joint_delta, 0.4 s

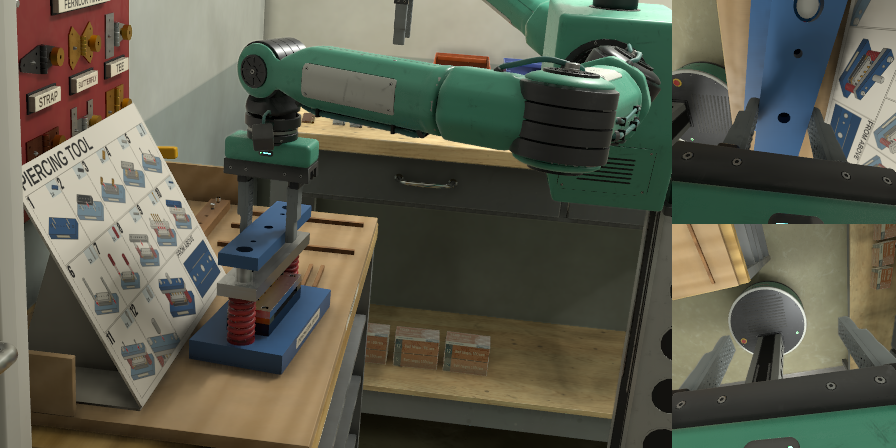R joints 119 51 -86 124 -60 101 -104, 410 -201 341, 0 0 -100, 0 -100 0, 110. L joints 115 79 -113 107 -85 90 -68, 503 487 163, 0 0 -100, 100 -9 0, 50. Torso joints 615. Base. Camera 253 1670 566, 13 -94 -31, -99 -16 6

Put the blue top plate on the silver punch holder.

R500501500501500500500500 L494501500502497495501490 B500500500
